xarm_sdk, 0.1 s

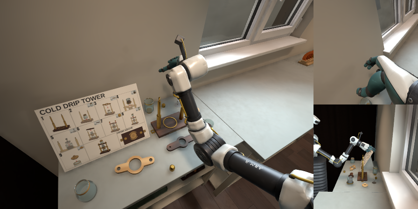R 656 -378 331, 82 16 -55, 20 -98 0, 70, tips 15 4 125, 24 89 125, 6 89 125, -10 40 66, -21 39 60. Base. Camera 251 79 662, 52 -50 -69, -69 -72 1
arm.set_servo_cartesian([655.6, -378.1, 331.0, 180.0, -56.6, 11.3])
arm.set_gripper_position(617)
arm.move_thumb(15.0, 4.4, 124.5)
arm.move_index(23.6, 89.2, 125.5)
arm.move_middle(6.1, 89.1, 125.4)
arm.move_ring(-9.6, 40.3, 65.9)
arm.move_little(-21.2, 39.0, 59.8)
base.move(0.0, 0.0, 0.0)

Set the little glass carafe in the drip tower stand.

arm.set_servo_cartesian([656.6, -377.5, 330.5, 179.9, -56.6, 11.3])
arm.set_gripper_position(620)
arm.move_thumb(15.1, 4.5, 124.5)
arm.move_index(23.6, 89.6, 125.5)
arm.move_middle(6.1, 88.6, 125.4)
arm.move_ring(-9.6, 40.3, 65.7)
arm.move_little(-20.9, 39.7, 59.4)
base.move(-2.9, -1.4, 0.5)
